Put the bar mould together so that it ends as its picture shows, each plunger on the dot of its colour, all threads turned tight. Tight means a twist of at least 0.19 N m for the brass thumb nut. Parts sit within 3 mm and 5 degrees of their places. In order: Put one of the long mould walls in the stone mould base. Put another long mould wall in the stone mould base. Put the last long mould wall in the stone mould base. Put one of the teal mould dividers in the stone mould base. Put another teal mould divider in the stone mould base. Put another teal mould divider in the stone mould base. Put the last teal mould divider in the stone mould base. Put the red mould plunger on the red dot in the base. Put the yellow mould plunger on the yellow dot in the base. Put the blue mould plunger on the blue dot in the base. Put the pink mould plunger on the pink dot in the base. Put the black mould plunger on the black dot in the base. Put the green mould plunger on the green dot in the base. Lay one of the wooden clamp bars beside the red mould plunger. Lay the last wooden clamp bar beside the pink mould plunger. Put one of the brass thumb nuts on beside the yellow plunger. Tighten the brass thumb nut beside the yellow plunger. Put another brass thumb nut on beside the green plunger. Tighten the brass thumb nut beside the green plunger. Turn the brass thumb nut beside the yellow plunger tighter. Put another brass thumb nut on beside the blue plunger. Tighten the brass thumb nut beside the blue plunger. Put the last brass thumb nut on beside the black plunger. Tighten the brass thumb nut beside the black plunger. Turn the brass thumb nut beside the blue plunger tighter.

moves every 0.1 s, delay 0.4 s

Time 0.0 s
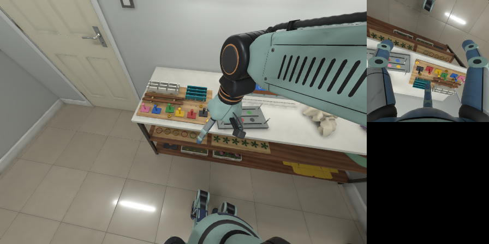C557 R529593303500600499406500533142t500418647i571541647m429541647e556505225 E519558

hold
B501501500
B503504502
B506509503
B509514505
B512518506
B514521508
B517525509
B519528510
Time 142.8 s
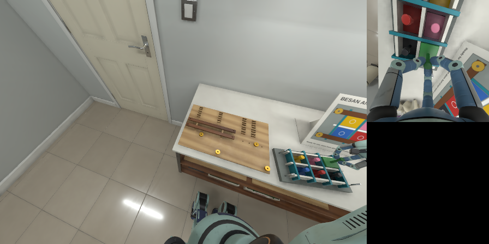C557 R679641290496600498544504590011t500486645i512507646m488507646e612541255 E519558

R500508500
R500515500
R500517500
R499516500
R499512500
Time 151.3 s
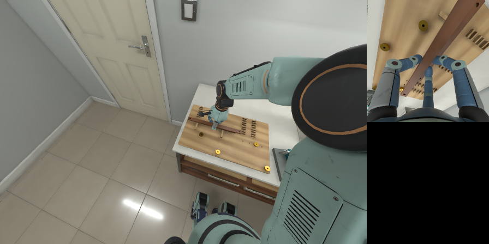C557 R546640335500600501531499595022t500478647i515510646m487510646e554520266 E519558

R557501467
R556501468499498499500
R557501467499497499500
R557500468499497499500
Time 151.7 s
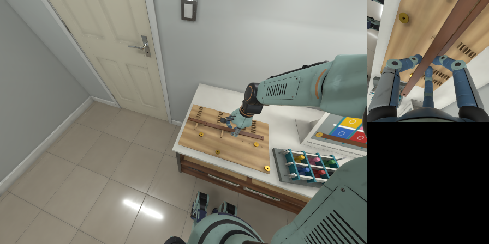C557 R570637321499600501528500596021t500478647i514510646m487510646e562515257 E519558

R558500468499498499500
R558501467499498499500
R557501467499498499500
R558501467499497499500
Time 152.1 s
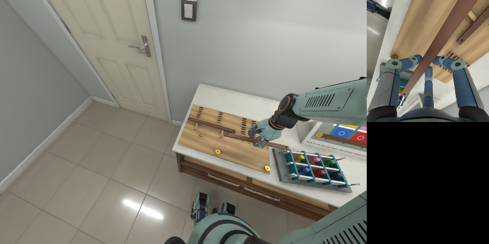C557 R594637308499600501524499597021t500478647i514510646m487510646e568514251 E519558

R557501468
R558501467499498499500
R558501467500497499500
R559501467500497499500
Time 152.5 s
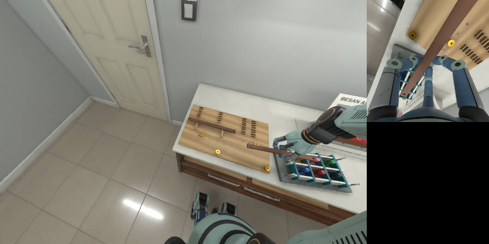C557 R619637294499600501521500598021t500478647i514510646m487510646e577515249 E519558

R551505471499498499500
R543511475
R528516484499499499500
R512517493
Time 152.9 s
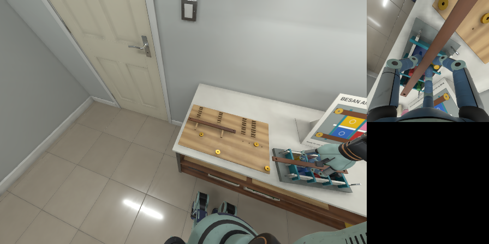C557 R643637281498600501517499599021t500478647i514510646m487510646e589519247 E519558

R502513499
R500506501
R500502500
hold
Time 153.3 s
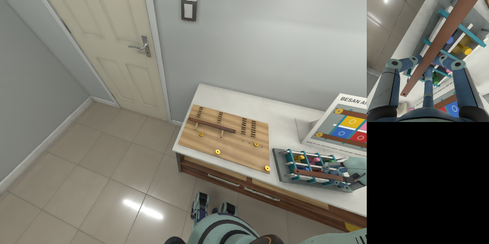C557 R659642272499600501515500599021t500478647i514510646m487510646e598524247 E519558

hold
hold
hold
Ri499496499
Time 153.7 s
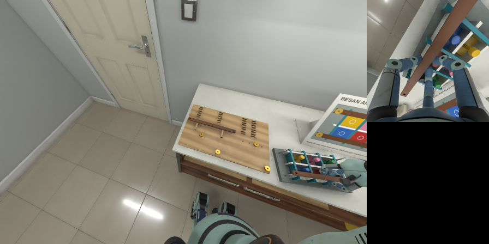C557 R659645272499600500515500599021t500478647i514510646m487510646e599525247 E519558

hold
Ri498497499
hold
R500501500500500501500
R501504500
R502505500499500501500
R502504500
